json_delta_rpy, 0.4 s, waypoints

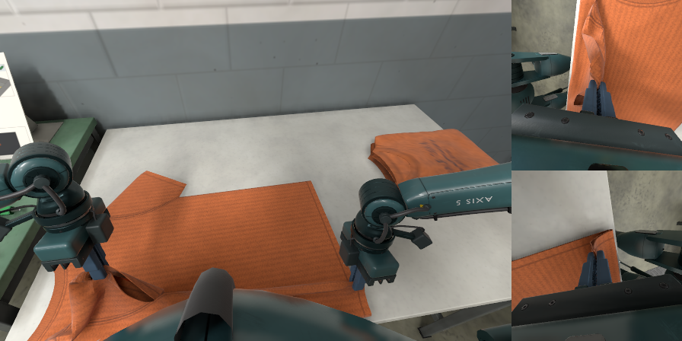R 254 -245 864, -25 0 -97, -97 1 25, 3. L 318 237 948, -26 1 -97, 97 0 -26, 3. Base. Head -9 46. Camera 109 -12 1377, 69 -10 -72, -15 -99 0

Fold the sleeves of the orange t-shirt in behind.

{"right": {"position": {"x": 8.1, "y": -1.0, "z": -4.6}, "rotation": {"roll": 0.0, "pitch": 9.3, "yaw": 0.3}, "grip": 0.02}, "left": {"position": {"x": 21.2, "y": -1.6, "z": -12.2}, "rotation": {"roll": 0.0, "pitch": 9.1, "yaw": 0.0}, "grip": 0.02}, "base": {"forward": 0.1, "left": 0.0, "turn_left": 0.0}, "head": {"pan": 0.1, "tilt": 0.1}}
